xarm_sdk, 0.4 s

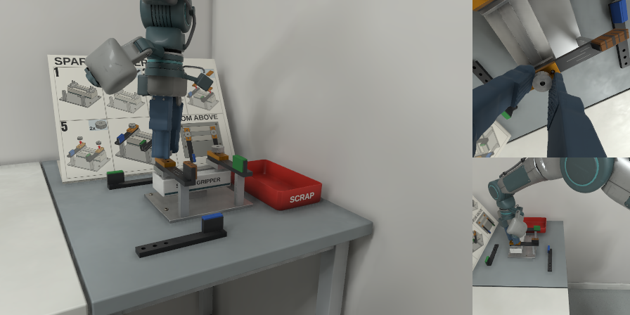R 649 -334 104, -9 7 -99, -81 57 11, 23. Base. Camera -23 -195 280, 89 -38 -26, -39 -92 3
arm.set_servo_cartesian([649.1, -334.3, 104.0, 173.4, 0.5, -125.2])
arm.set_gripper_position(221)
base.move(0.0, 0.0, 0.0)

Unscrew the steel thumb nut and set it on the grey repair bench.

arm.set_servo_cartesian([646.8, -345.5, 104.5, 173.2, -0.4, -71.6])
arm.set_gripper_position(1)
base.move(0.1, 0.0, 0.0)
